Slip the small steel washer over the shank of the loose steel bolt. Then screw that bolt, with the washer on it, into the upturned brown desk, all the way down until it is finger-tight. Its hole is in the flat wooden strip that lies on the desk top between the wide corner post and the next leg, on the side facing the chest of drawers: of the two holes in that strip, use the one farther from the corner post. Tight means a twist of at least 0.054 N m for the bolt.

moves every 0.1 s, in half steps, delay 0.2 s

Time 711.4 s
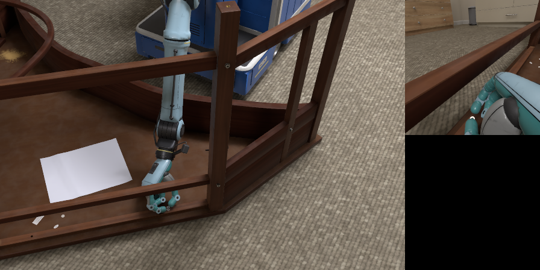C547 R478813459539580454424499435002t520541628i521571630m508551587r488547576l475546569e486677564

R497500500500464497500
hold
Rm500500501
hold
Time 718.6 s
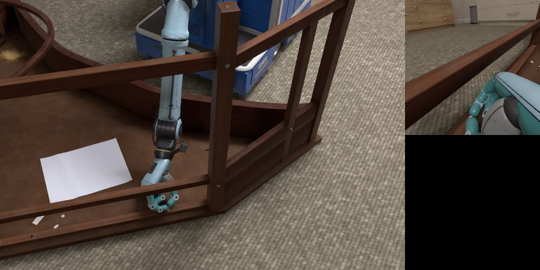C547 R478813460537579452420501440000t520543629i522565630m508552579r489548571l475548564e487676563

R506500501501566502500
R506500501501570502500m500501498r499501498l500501498
R506500501501572502500
R506500501501572502500
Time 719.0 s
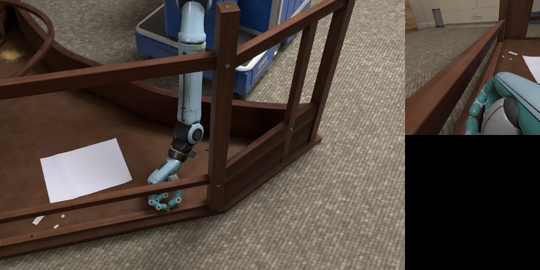C547 R478813460518579442404501472000t520543629i522565630m508552576r488549568l474549562e497674558

R506500501501558502500r500502499
hold
hold
hold
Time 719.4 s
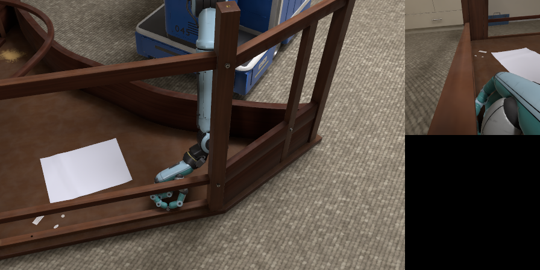C547 R478813460494579439400500510000t520543629i522565630m508553575r488550567l474549560e508678554

hold
Rt502511494i502491494
Rt501504498i501497498
Rt500499500i500501500
R499500498500494500500
R496500498500474500500t500499500
